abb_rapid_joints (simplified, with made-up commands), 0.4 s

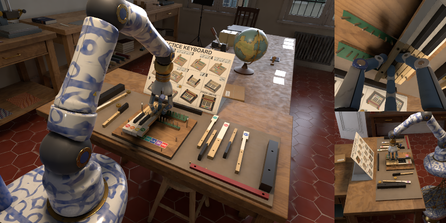R joints -4 29 -5 100 6 52 -94, 530 7 69, 0 3 -100, 0 100 3, 20, tips 0 -16 148, 16 11 147, -15 11 147. Torso joints 495. Base. Camera -172 -371 585, 75 37 -55, 47 -88 5
MoveAbsJ [-4.1,28.9,-5.4,99.8,5.8,51.6,-94.2], v10, fine, tool0;
g_MoveTo 19.8;
Set_thumb [0.0,-15.7,147.7];
Set_index [15.9,10.7,146.8];
Set_middle [-15.2,11.1,146.8];
Set_torso [495.2];
Set_base [0.0,0.0,0.0];

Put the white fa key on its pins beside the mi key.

MoveAbsJ [-4.0,27.3,-5.5,99.1,5.5,53.8,-94.0], v40, fine, tool0;
g_MoveTo 30.8;
Set_thumb [0.0,-21.8,146.3];
Set_index [20.1,11.4,146.9];
Set_middle [-19.4,11.9,146.9];
Set_base [0.0,0.1,0.0];
